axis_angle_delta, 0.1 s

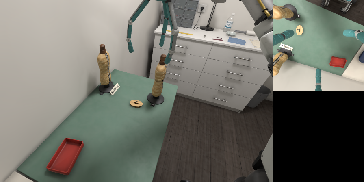R 439 -190 402, 1 0 -100, 24 97 0, 126, tips 0 -69 200, 61 35 200, -61 35 200. Base. Camera 376 253 604, 18 -74 -65, -96 -28 5

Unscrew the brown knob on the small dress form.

position: -2.9 -6.1 -1.8; rotation: -0.01 0.07 -1.00 7.5; gripper: 10.8; thumb: 0.0 1.1 0.0; index: -1.0 -0.5 0.0; middle: 1.0 -0.5 0.0
base: 0.0 0.0 0.0
